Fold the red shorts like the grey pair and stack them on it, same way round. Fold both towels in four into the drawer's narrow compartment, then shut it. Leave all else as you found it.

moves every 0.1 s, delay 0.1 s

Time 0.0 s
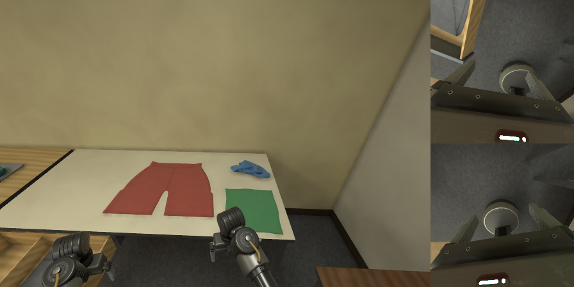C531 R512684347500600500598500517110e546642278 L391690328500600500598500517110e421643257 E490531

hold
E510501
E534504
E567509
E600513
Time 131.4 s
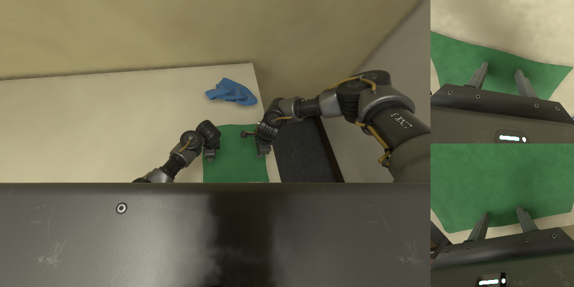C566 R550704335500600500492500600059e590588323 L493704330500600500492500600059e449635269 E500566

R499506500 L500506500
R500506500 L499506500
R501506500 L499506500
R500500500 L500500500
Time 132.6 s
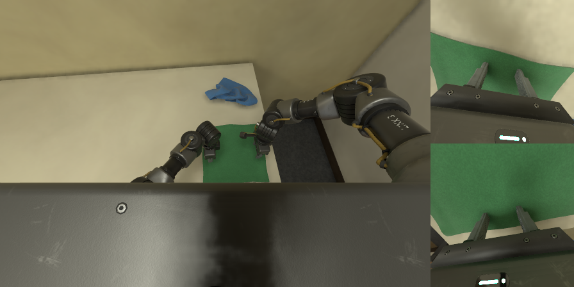C566 R550706335500600500492500600059e589590322 L493706330500600500492500600059e449634269 E500566

R501502500
R501502500500500500493 L500502500500500500493
R500502500
L500503500
hold
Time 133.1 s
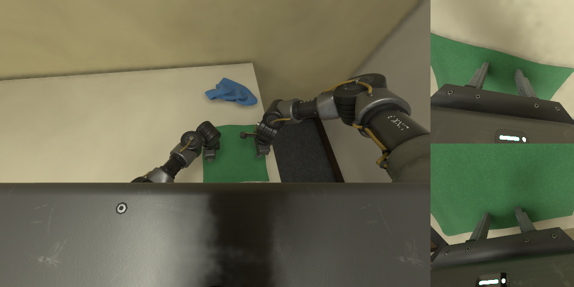C566 R550706335500600500492500600052e589590322 L493706331500600500492500600053e449634270 E500566

R500502500500500500494 L499502500500500500494
R500503500
R500503500500500500494 L499503500500500500494
R500502500
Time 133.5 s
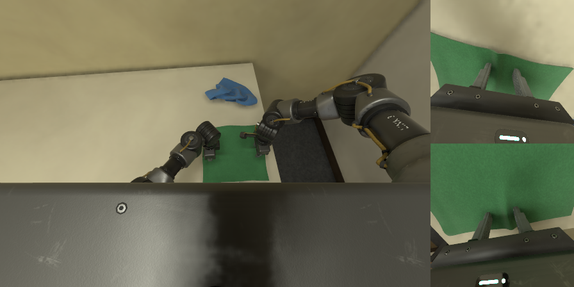C566 R550706335500600500492500600047e589590322 L493706331500600500492500600047e449635270 E500566

R501502500500500500493 L500502500500500500493
hold
R501502501500500499494 L500503500500500500494
hold
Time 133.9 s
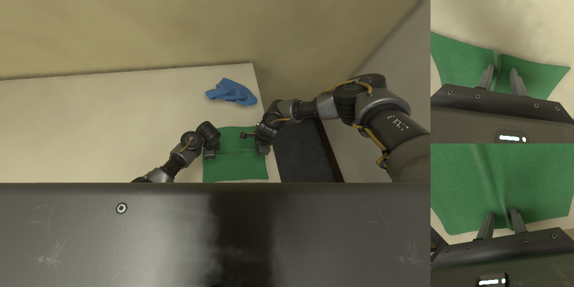C566 R550706335500600500492500600035e589590322 L493706331500600500492500600035e449635270 E500566

R501503500500500500493 L500503500500500500493
L500502500
R501502500500500500494 L500502500500500500493
hold
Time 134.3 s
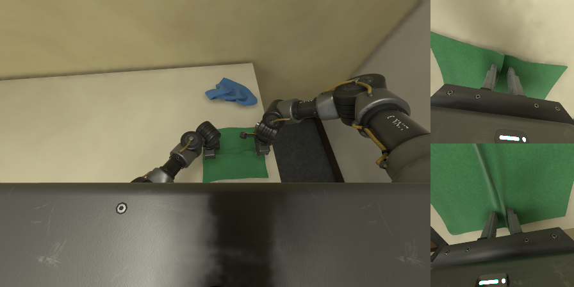C566 R550706335500600500492500600023e589590322 L493706331500600500492500600024e449635270 E500566

R500503500500500500492 L499503500500500500493
hold
R500502500500500500496 L499503500499500500496
hold
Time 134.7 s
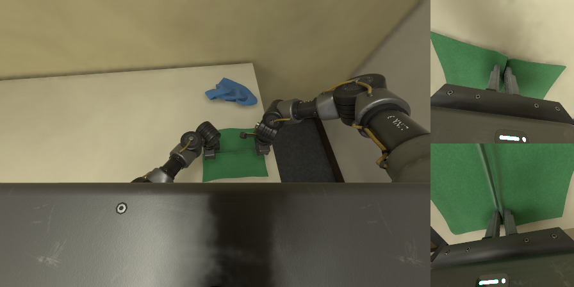C566 R550706335500600500492500600011e589590322 L493706331500600501492499600012e449635269 E500566

hold
R501503500
L500502500
hold
L500503500
R501502500
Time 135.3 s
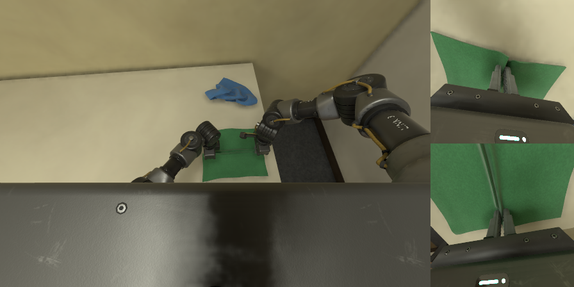C566 R550706335500600500492500600007e589590322 L493706330500600500492500600008e449634270 E500566

hold
hold
hold
R500503500
hold
hold
hold
R501502500
hold
hold
R501503500
hold
hold
L500502501
hold
hold
L499503500
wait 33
R500495501502500500500 L500495501503499500500
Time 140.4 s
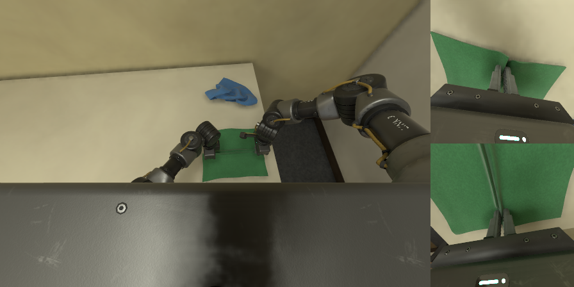C566 R550706335500600500492500600007e589590322 L493706330500600500492500600008e449635270 E500566

R500488502505500500500 L499488502505499501500
R500481504507500500500 L499481504507500501500
R500477504508500500500 L500477505508500501500
R500475506509500501500 L500475506510500501500
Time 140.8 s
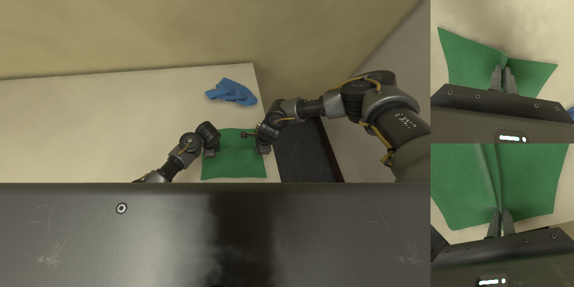C566 R550701336500600507492493599007e592588322 L493701331499600507491493599007e446635267 E500566

R500475507510500501500 L499475507510500501500
R500475510510500501500 L499475510511500501500
R499475511510500501500e509485503 L499475511511500501500
R499476513510500501500 L499476512510500501500
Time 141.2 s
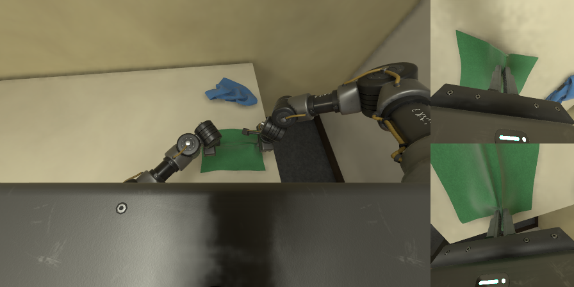C566 R550691339498598520492480598007e598582323 L493691334498598521491479597007e440636268 E500566

R498477514510500500500 L498478513509500501500
R499478516510500500500 L498478516509500500500
R499478518509500501500 L498478519509500500500
R498479521509500501500 L498479522509500501500
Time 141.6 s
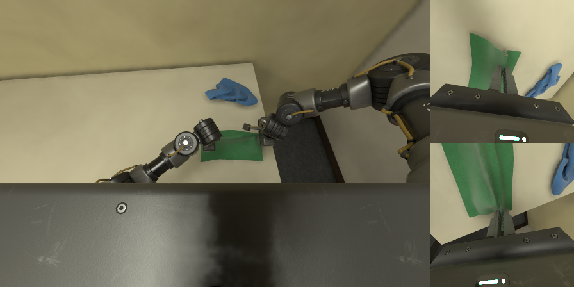C566 R549682345498594533492467594007e601577324 L492682340497594533491467594007e433634273 E500566

R498480524509500501500 L499481523509500501495
R498484524508500500500e500490504 L498484524508500501500
R498485524508500500500e499490504 L497485524507500501500
R498486524507500500500 L498486524507500501500
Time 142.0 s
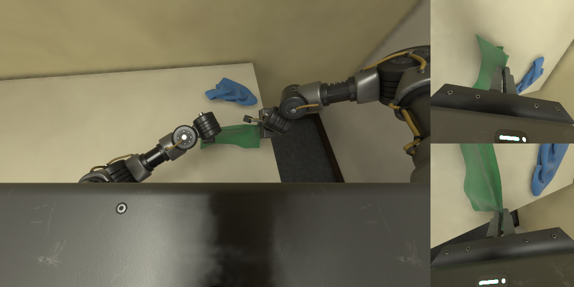C566 R548675354497590543492457590006e603573324 L492675349496590544492456589005e429631281 E500566

R498488523507500501500 L498488523507500500500e496492515
R498490521506500501500 L498490521506500500500e497494512
R499492518506500501500 L498492518505500500500e498494511
R499495511 L499494511504500501500e498494509
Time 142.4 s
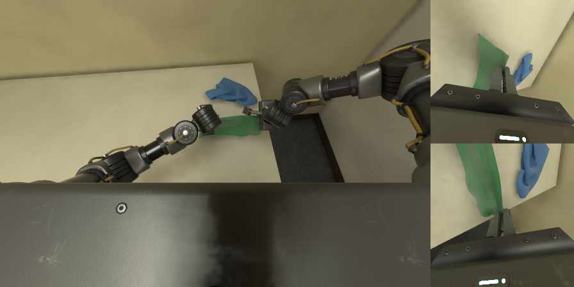C566 R547670362496586551493449586006e603571325 L491670357496586551492449586005e428628287 E500566

L499498504e499497504
hold
L499500500
R500499500
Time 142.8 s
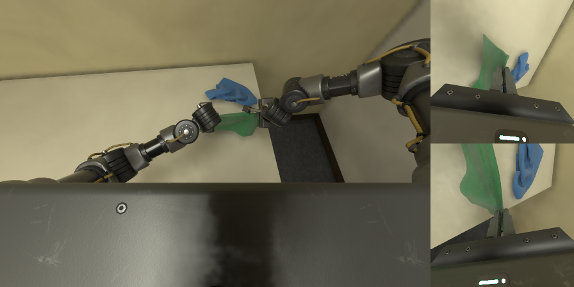C566 R547670364496585553493447585006e603570326 L491670359495585553493447584005e427626289 E500566

hold
hold
L500500500
hold
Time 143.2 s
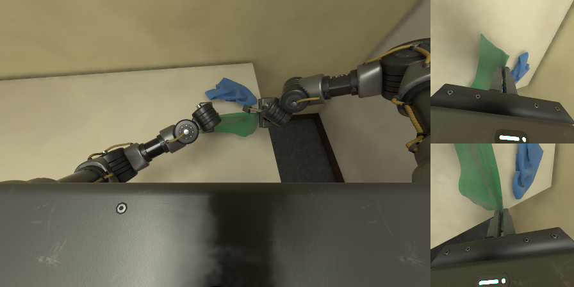C566 R547670364496585553493447585006e603570326 L491670359495585553493447584005e427627289 E500566

hold
hold
hold
hold
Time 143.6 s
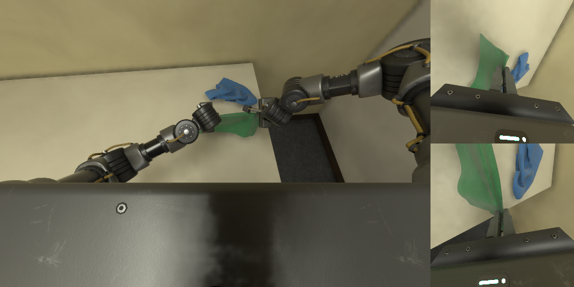C566 R547669364496585553493447585006e603570326 L491670359495585553493447584005e428627289 E500566

hold
hold
hold
hold
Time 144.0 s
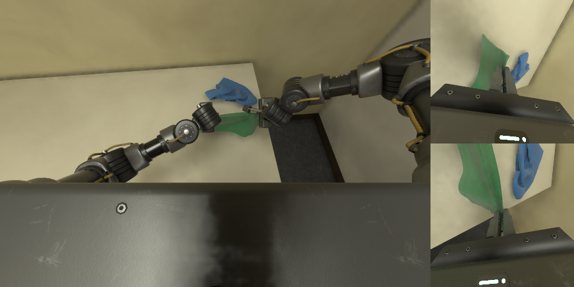C566 R547670364496585553493447585006e603570326 L491670359495585553493447584005e428627289 E500566

hold
hold
hold
hold
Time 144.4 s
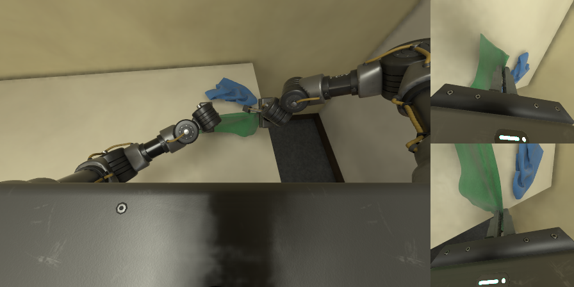C566 R547670364496585553493447585006e603570326 L491670359495585553493447584005e428627289 E500566

hold
hold
hold
hold
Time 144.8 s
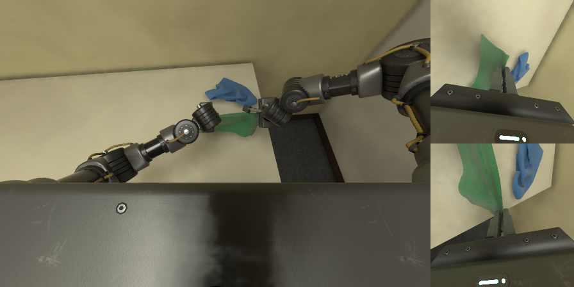C566 R547670364496585553493447585006e603570326 L491670359495585553493447584005e428627289 E500566

hold
hold
hold
hold
hold
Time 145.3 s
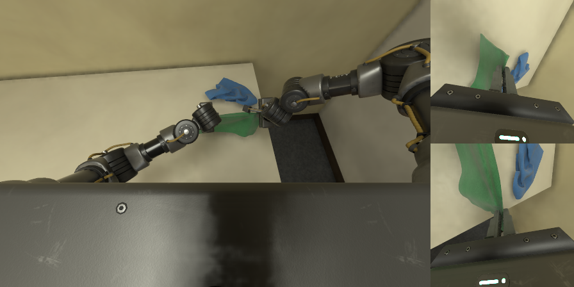C566 R547670364496585553493447585006e603570326 L491670359495585553493447584005e428627289 E500566

hold
R499503496501500500500 L499503496501500500500
R497506492 L497506492
R496509489502500500500 L496509489502500500500
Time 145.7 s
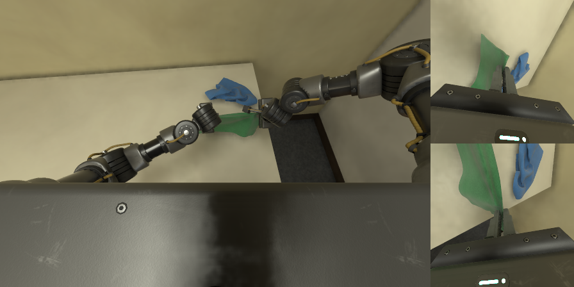C566 R547670363496585553493447584006e603570325 L490670359495584553493447584005e427627289 E500566

R495509489 L495509489502500500500
R495510487502500500500 L495510488503500500500
R495511486503500500500 L495510487e490500498
R495511485503500500500 L494511485502500500500e491500497
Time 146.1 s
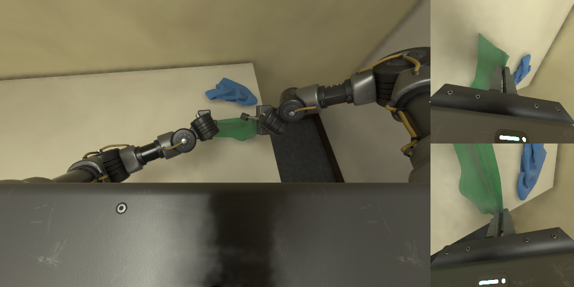C566 R545674359496583555493445583006e602575325 L489674354495583556493444583005e423626289 E500566

R494512483503500500500 L494512483502500500500
R493511483e498515495 L493512483503500501500
R492512482502500500500e501519491 L492512483e490498501
R492511483 L492512482501500500500e492499499
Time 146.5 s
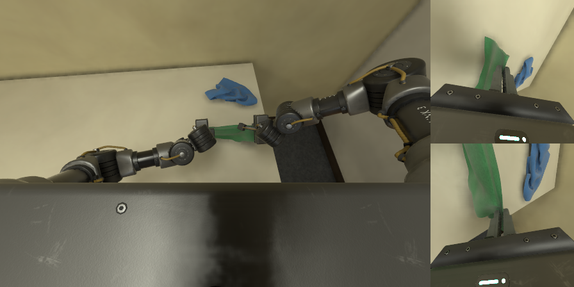C566 R543678353496582558493442581006e600580323 L486679348495581558493442581005e418625289 E500566

R492512481502500500500 L492512481502500500500e492498499
R492511480502500501500 L492511481e493497503
R492511480502500501500 L492511480502500501500e495497504
R493512480502500500500 L493512480502500500500e498497504
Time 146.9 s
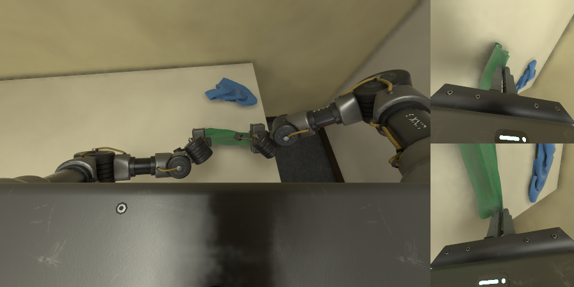C566 R540683345495580560493440580006e599586321 L483683341495580560493440580004e415625289 E500566

R494512480502500500500 L495512480502500500500e501498504
R496512480503499500500 L496513481502500501500e505499505
R497512480503500500500 L497513481503500501500e510500505
R498513481503500500500 L498513481504500501500e513501502
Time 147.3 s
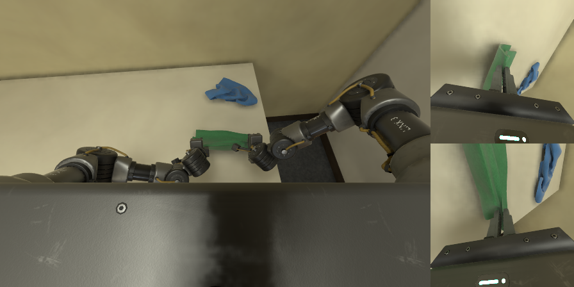C566 R538688337495578562493438578006e594589321 L481688333495579562493438578004e415624290 E500566

R498513482503500501500e478509501 L499513481504499500500e515502501
R499513482504499501500e489517493 L499512482504499501500
R499512482504500500500e505531479 L500511483503500501500
R502511483503500500500e513539468 L501510485503500501500
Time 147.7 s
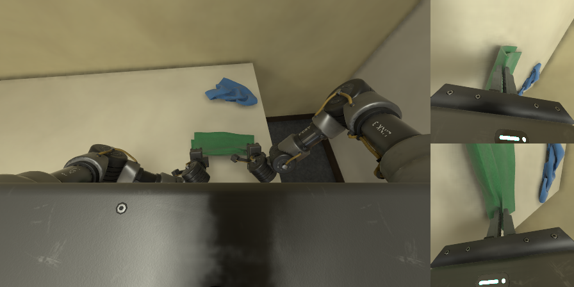C566 R537693330494575565493434575006e587593321 L481693325494575566493434575004e421624291 E500566

R503510485503500500500e509537467 L502510484503500501500
R503509486504500500500e501532471 L502509484504500500500
R501508486504500501500e495528475 L501509486503500500500
R500507488504500501500e494523479 L500508488502499500500
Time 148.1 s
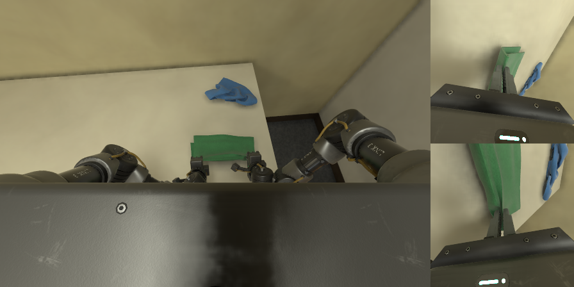C566 R537697324495573568493432573006e590608309 L481697320495572569494431572004e427626291 E500566

R500507489e495519481 L500507489502500501500e514502498
R500504494502500500500e496512487 L501504492502500500500e511499501
R501502497
R500500500501500500500
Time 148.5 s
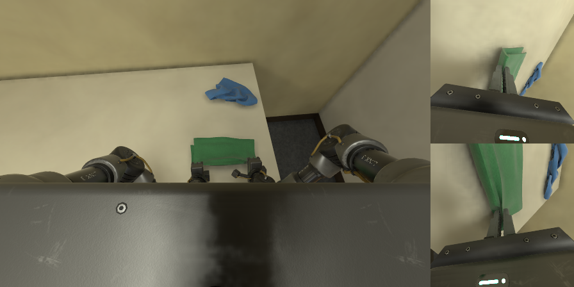C566 R538699321494571570494430571006e590615301 L481699316494571571493429570004e432627290 E500566

hold
hold
hold
hold
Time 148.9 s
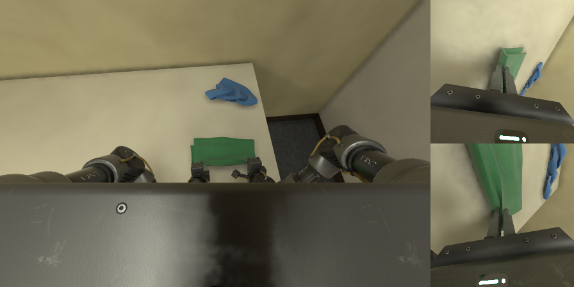C566 R538699321494571570494429570006e589615301 L482699316494571570493429570004e432627290 E500566

R501502499 L500501499
R501503498499500500500e507503494 L500503498499500500500
R501504497498500500500e511504491 L500504497498500500500
R500503497498500500500e512504490 L500503497498500500500
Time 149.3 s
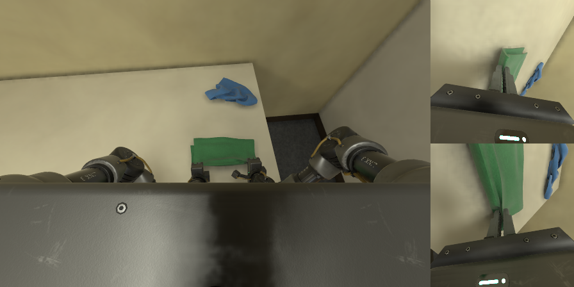C566 R538700320494571570494430571006e590616300 L481700315494571570494430571004e432627289 E500566

R500503497498500500500e510502492 L500503497498500500500
R500503497497500500500e510502492 L500503498497500500510
Re510502493 L500502498497500500503
R500501499498500500508 L500500499498501500510
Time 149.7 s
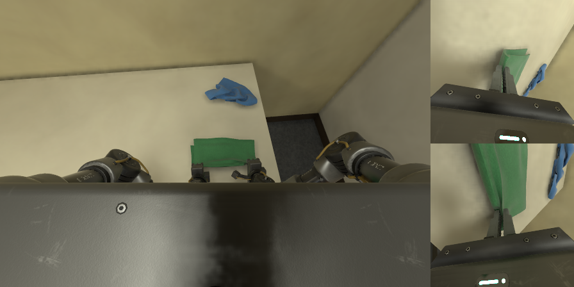C566 R538701319494574567494432573006e594617297 L481701314494574567494433574004e429627288 E500566

R500500499e507502493
R500500499499500500517e507502492 L500500500499500500511
Re507503492
R500499500499500500504e506502494 L500500499499500500505
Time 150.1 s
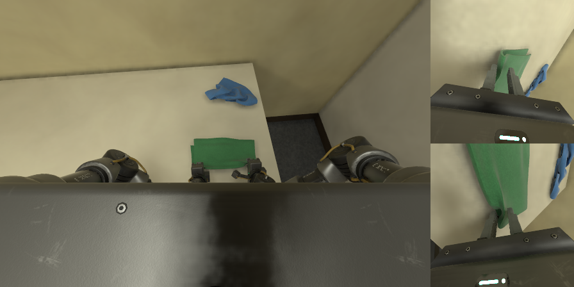C566 R538701319495575566494434575023e597618294 L482701314494575566494434575023e428628288 E500566

R500499499497500500500 L500499498497500500500
R501498497495500499500 L500497497495500499500
R501494494493500499500 L501493494493500499500
R500490491491500499500 L501490491491500499500
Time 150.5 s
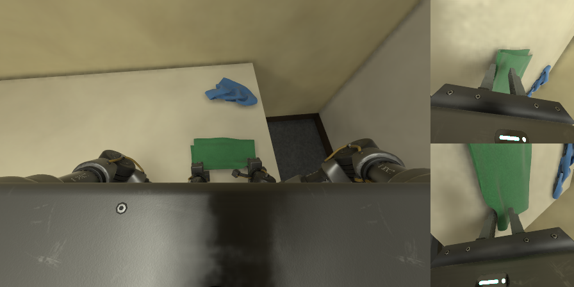C566 R538700318495578563493437578027e600618292 L482700313495578562493437578029e425627287 E500566

R500487491490500500500 L500488491491500499500
R501486494491500500504 L499487494491500499503
R503485499493500500500 L497485499493500500500
R505485504495500500507 L494485504495500500506
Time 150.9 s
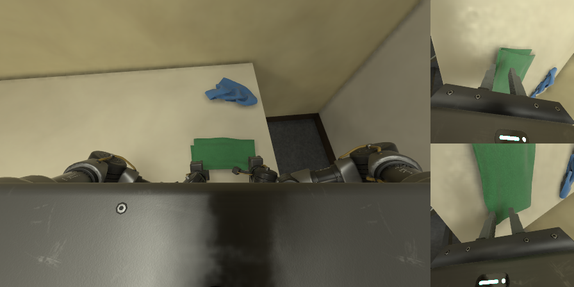C566 R539695315496585553493447585027e608615289 L482695310496585552493447585029e420627287 E500566

R508485509496500500500 L491485508496500500500
R511484512496500500500 L488485510496500499500
R512484514496499499500 L485484511496500499500
R513483516496499500504 L483484513497500500504
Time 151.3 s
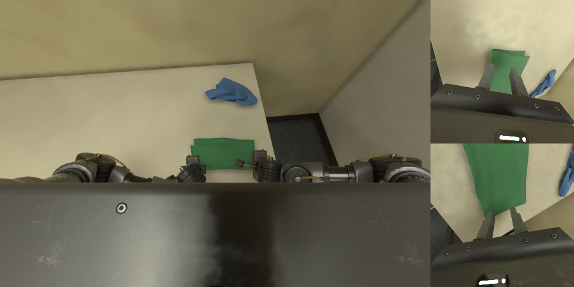C566 R542689319496588548493452588034e615615281 L478689313496588547493453588035e413626286 E500566

R514484518497500500500 L482485515497500500500
R515485519497500500500 L483485517497500500500
R514486519498500499500 L483487516
R513488517498500499500 L485488515499500500500
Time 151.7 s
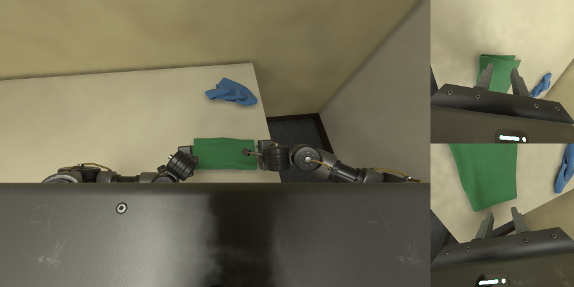C566 R547683326496590544492456589038e617620269 L471683319496590543493457590039e405627278 E500566

R509492511 L490492510499500500500
hold
R500499501499500500500
hold
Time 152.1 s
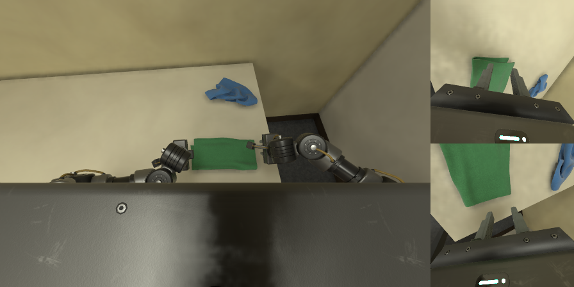C566 R551681329496590543492457590038e614623267 L468681322496591542493458590039e403629273 E500566

R500500500
hold
hold
R499500502500503501500 L502500503500503501500
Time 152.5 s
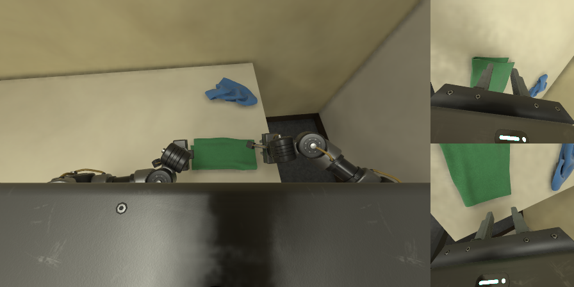C566 R550681329496591542492458590038e612623267 L468681322496591542493458590039e403628273 E500566

R497500505500507503500 L503500506500507503500
R496500507500510504500 L504501508500510504500
R496500507500511505500 L505501509500511505500
R496501507500511505500 L505501510499511505500
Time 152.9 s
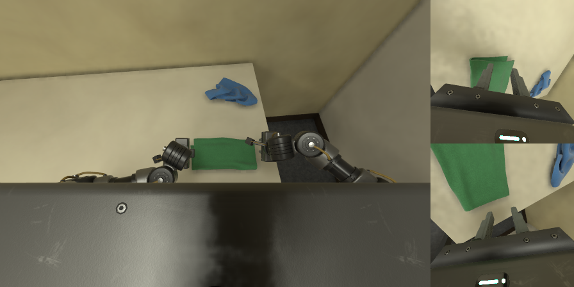C566 R549681331497591542503458591038e610625267 L469681325497591542503458591039e405630271 E500566

R496501508499512506500 L505500511500512506500
R496501509499513506500e491505500 L506501511500513506500
R496502509500514507500e491504500 L506502512500514507500
R495502509500515507500e493503500 L506503512499514507500
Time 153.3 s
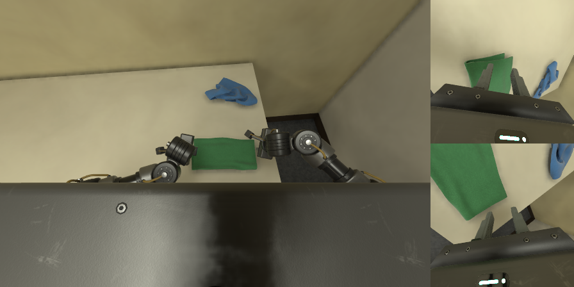C566 R548681334497591542521460589038e606627266 L471681329496590542521459589039e409632269 E500566

R495503508500515507500 L506502512499515507500
R496502509499516507500 L506502512499516507500
R496503509499516507500 L506504511500516507500
R495504509500517508500 L506504511500517507500
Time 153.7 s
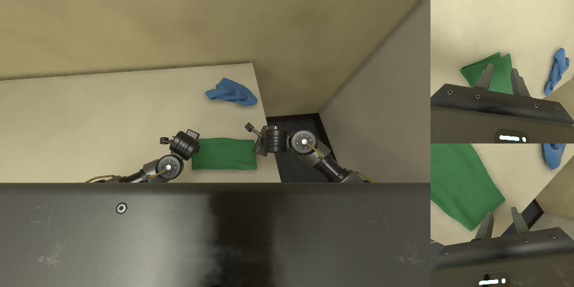C566 R546682338497591542543464583038e603629266 L474683334496591542543464583039e413633268 E500566

R495505508500517508500 L505504512500517507500
R496505508500517508500 L506505511499517507500
R496505508499517508500 L506506511499517508500
R496505508499517508500 L505506510499517508500
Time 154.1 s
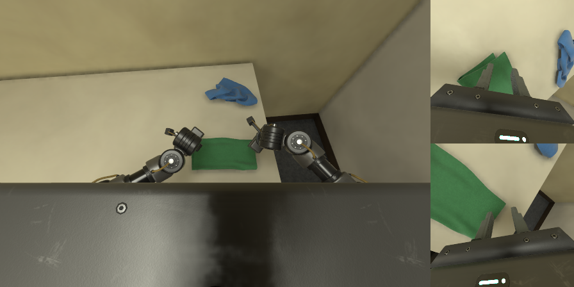C566 R544685341497591542564470570038e599630265 L476685338497591542564470570039e417634267 E500566

R496506507499517508500 L505505511500517508500
R496506507500518508500 L504506510500518508500
R496507507500518508500 L504507510499518508500
R497507507500518508500 L504507509499518508500
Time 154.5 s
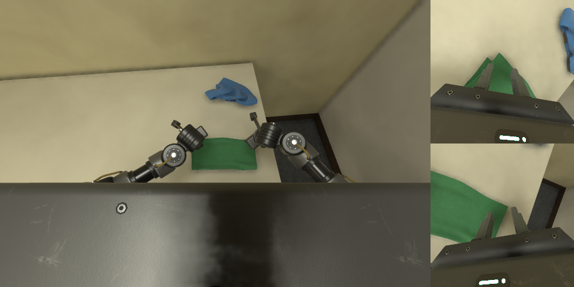C566 R543687344496591542582479553038e595632264 L478687342496591542582479553039e420634269 E500566

R498507506500517508500 L504507508499517508500
R497507505500517508500 L503508508500517508500
R497507505499517508500 L503508507499517508500
R497508505499517508500 L502508507499517507500
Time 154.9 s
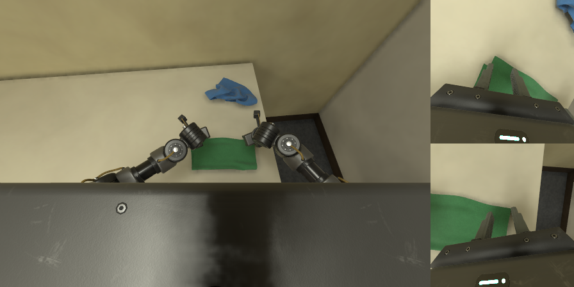C566 R542690347496591542594489532038e591633263 L479690346496591542594489532039e422634272 E500566

R498508504499516507500 L501508506499516507500e499497510
R498508503500514506500 L501508506500514506500
R498507504500511505500 L501507505500511505500
R498509504500506503500 L502509504
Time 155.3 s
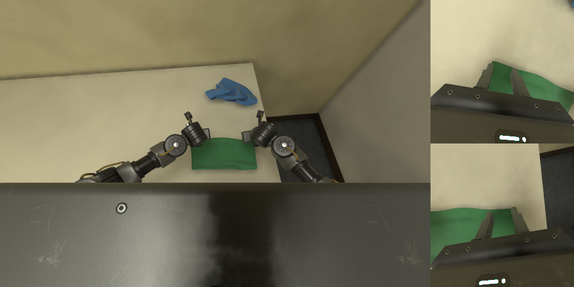C566 R541693348497591542599498512038e587635262 L480693348496591542599498512039e422632276 E500566

R499510503 L502510504500503501500
R500511502 L501511504
R499511502 L501511503500500500500
R499512502 L501512503
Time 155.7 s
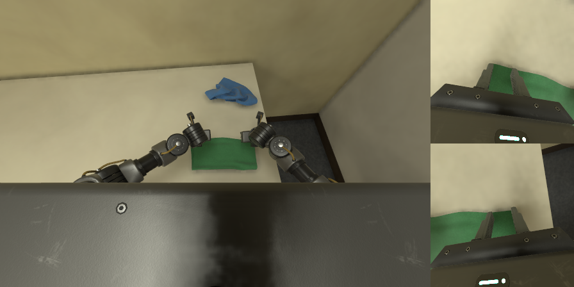C566 R540697349496591542600500509038e585635263 L480697350497591542600500508039e423632278 E500566

R499512502 L501512502
R499511501 L500511502
R499509500 L500509501
R499505500 L500505501
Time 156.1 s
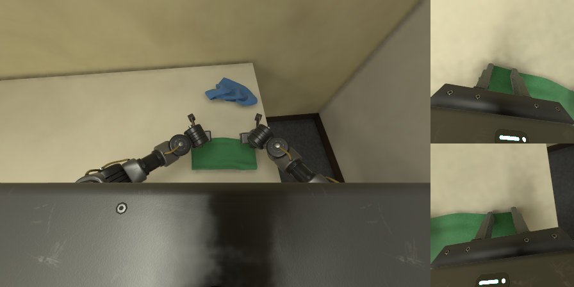C566 R540702350496591542600500509038e585635264 L480702351496591542600500509039e425632279 E500566

L500502500
hold
hold
R500501500 L500502500
R500504500e502498503 L500504500
